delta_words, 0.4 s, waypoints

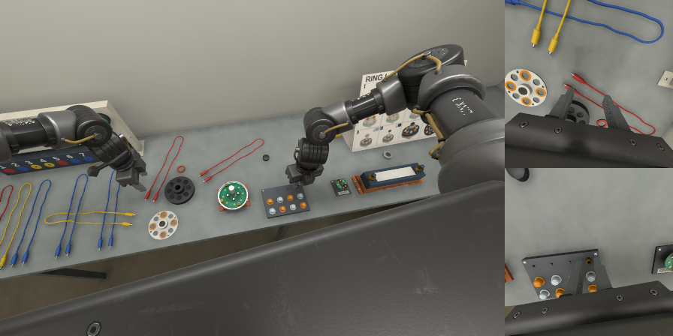R 169 700 339, 0 100 0, 96 0 29, 20. L -387 671 336, 1 100 0, -19 0 98, 53. Base. Head -15 60. Camera 1543, 0 87 50, 100 0 0

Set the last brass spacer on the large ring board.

R down 11 tipaway 0 open 1 L right 0 tipaway 0 B500500500
